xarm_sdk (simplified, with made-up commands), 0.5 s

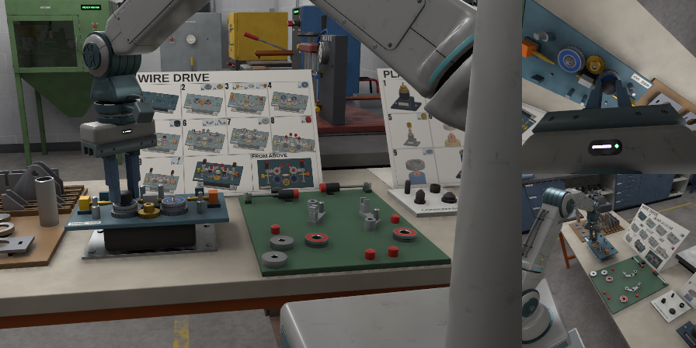R 550 401 99, 0 -1 -100, -59 81 -1, 24. Base. Camera -304 320 358, 95 -17 -27, -17 -98 -1
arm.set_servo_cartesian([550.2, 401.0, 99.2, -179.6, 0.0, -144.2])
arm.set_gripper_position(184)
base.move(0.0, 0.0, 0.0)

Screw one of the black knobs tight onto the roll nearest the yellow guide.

arm.set_servo_cartesian([550.3, 401.3, 99.8, -180.0, 0.1, -160.2])
arm.set_gripper_position(115)
